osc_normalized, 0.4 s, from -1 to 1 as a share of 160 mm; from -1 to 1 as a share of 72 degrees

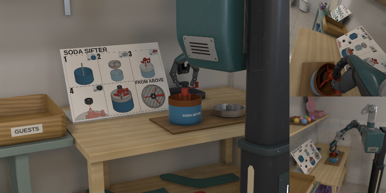R 420 -204 153, -1 0 -100, 79 61 0, 35, tips 15 22 124, 23 71 125, 6 72 125, -10 40 66, -21 39 59. Base. Camera -696 827 466, 77 -59 -23, -61 -79 -3

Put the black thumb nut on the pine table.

[0.002, 0.000, -0.004, -0.004, 0.001, -0.454, 0.27, 0.000, 0.000, 0.000, 0.000, 0.000, 0.000, 0.000, 0.000, 0.000, 0.000, 0.000, 0.000, 0.000, 0.000, 0.000, 0.000, 0.000, 0.000]
